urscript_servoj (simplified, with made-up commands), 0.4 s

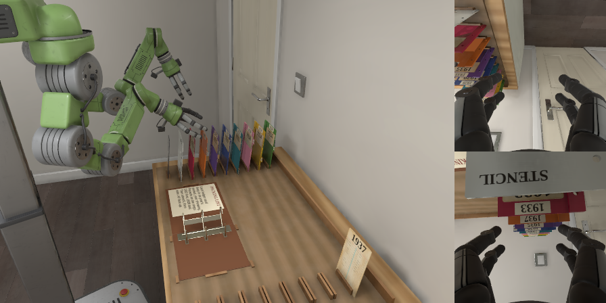R joints -45 -29 68 76 -17 -103 0, 521 -28 220, 78 -29 -56, 37 93 3, 94, tips 18 -55 146, 18 54 147, -18 55 147, -18 -55 147. L joints 8 10 50 81 118 165 -5, 590 220 288, 39 -15 -91, 35 94 0, 94, tips 18 55 147, 18 -55 147, -18 -55 147, -18 54 147. Torso joints 794. Base. Camera -48 -1060 719, 50 73 -46, 82 -57 -1
right: servoj([-0.7822, -0.5119, 1.1863, 1.3322, -0.2973, -1.7999, -0.0023])
right: rq_move(66)
right: set_thumb([0.018, -0.055, 0.146])
right: set_index([0.018, 0.054, 0.147])
right: set_middle([-0.018, 0.055, 0.147])
right: set_ring([-0.018, -0.055, 0.147])
left: servoj([0.1418, 0.1751, 0.8771, 1.4110, 2.0560, 2.8827, -0.0927])
left: rq_move(65)
left: set_thumb([0.018, 0.055, 0.147])
left: set_index([0.018, -0.055, 0.147])
left: set_middle([-0.018, -0.055, 0.147])
left: set_ring([-0.018, 0.054, 0.147])
set_torso([0.794])
set_base([0.000, 0.000, 0.0000])

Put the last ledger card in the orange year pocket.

right: servoj([-0.6703, -0.7478, 1.2540, 1.5863, -0.2442, -1.7795, -0.1424])
right: rq_move(64)
right: set_thumb([0.018, -0.055, 0.147])
right: set_index([0.018, 0.055, 0.147])
left: servoj([0.1418, 0.1744, 0.8780, 1.4109, 2.0557, 2.8830, -0.0930])
left: set_thumb([0.018, 0.056, 0.147])
left: set_ring([-0.018, 0.055, 0.147])
set_base([0.000, 0.000, -0.0001])
